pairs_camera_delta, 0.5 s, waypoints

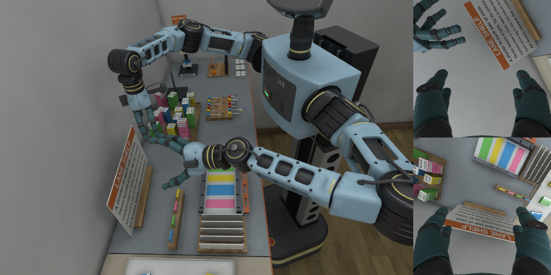R -195 -48 815, 12 71 70, 30 64 -70, 112, tips 19 -66 131, 19 66 131, -19 66 131, -19 -66 131. L -115 64 665, -88 11 47, 22 96 19, 112, tips 19 66 131, 19 -66 131, -19 -66 131, -19 66 131. Base. Camera 1656, -12 -71 -70

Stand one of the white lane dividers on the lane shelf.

R: position x=+0 y=+0 z=-1 rotation rx=-0.1 ry=+0.0 rz=+0.0 | L: position x=+19 y=-19 z=+86 rotation rx=-85.9 ry=+8.0 rz=+83.3 | base forward=+0 left=+0 turn_left=+0.0
